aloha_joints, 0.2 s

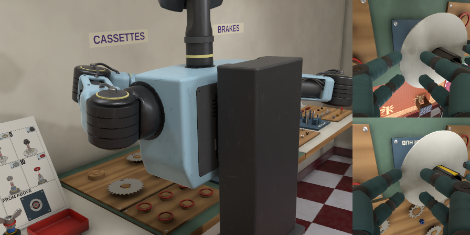R joints 102 135 -102 138 104 -92 -86, 219 -374 120, 0 39 -92, -1 92 39, 22, tips 19 -19 131, 19 19 131, -19 19 131, -19 -17 130. L joints 97 -21 -97 97 -98 60 32, 217 -255 120, 0 -39 -92, 1 -92 39, 22, tips 19 19 131, 19 -19 131, -19 -17 130, -19 19 131. Torso joints 720. Base. Camera -448 628 530, 66 -70 -27, -74 -68 -4
[1.690, -0.362, -1.695, 1.702, -1.706, 1.046, 0.563, 0.20, 0.019, 0.019, 0.131, 0.019, -0.019, 0.131, -0.019, -0.017, 0.130, -0.019, 0.019, 0.131, 1.778, 2.362, -1.779, 2.416, 1.822, -1.598, -1.497, 0.20, 0.019, -0.019, 0.131, 0.019, 0.019, 0.131, -0.019, 0.019, 0.131, -0.019, -0.017, 0.130, 0.720, 0.000, 0.000, 0.000]

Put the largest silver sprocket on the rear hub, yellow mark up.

[1.690, -0.361, -1.696, 1.704, -1.707, 1.045, 0.565, 0.20, 0.019, 0.018, 0.131, 0.019, -0.019, 0.131, -0.019, -0.018, 0.131, -0.019, 0.018, 0.131, 1.776, 2.365, -1.781, 2.418, 1.820, -1.596, -1.498, 0.20, 0.019, -0.020, 0.130, 0.019, 0.019, 0.131, -0.019, 0.019, 0.131, -0.019, -0.019, 0.131, 0.720, 0.000, 0.000, 0.000]
